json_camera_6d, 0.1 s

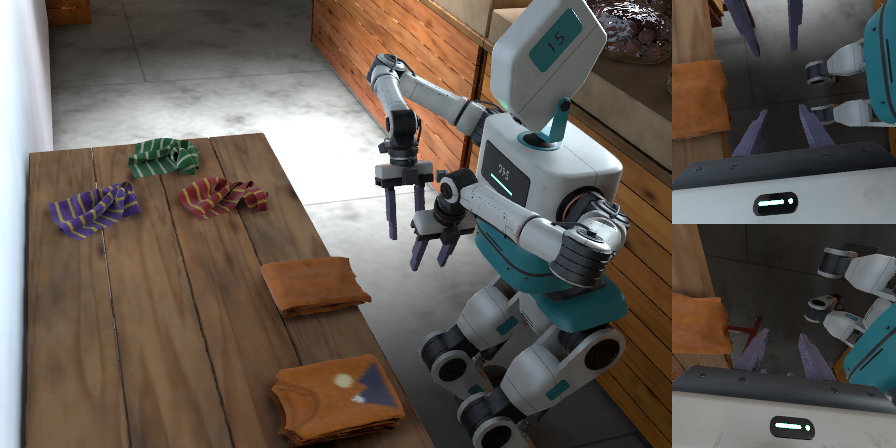R 167 20 1841, 6 97 24, 95 -13 29, 56. L 207 85 1741, -15 62 77, 95 -13 29, 56. Base. Camera 1864, 6 -84 -53
{"right": {"position": [0.167, 0.020, 1.841], "rotation": [-0.315, -0.206, 0.926, 0.947, -0.130, 0.293], "gripper": 0.056}, "left": {"position": [0.207, 0.085, 1.741], "rotation": [-0.279, -0.773, 0.570, 0.949, -0.130, 0.289], "gripper": 0.056}, "base": [0.000, 0.000, 0.000]}

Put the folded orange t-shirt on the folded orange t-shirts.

{"right": {"position": [0.154, 0.032, 1.845], "rotation": [-0.354, -0.207, 0.912, 0.934, -0.027, 0.356], "gripper": 0.056}, "left": {"position": [0.194, 0.098, 1.744], "rotation": [-0.240, -0.778, 0.580, 0.936, -0.027, 0.351], "gripper": 0.056}, "base": [0.000, 0.000, 0.000]}
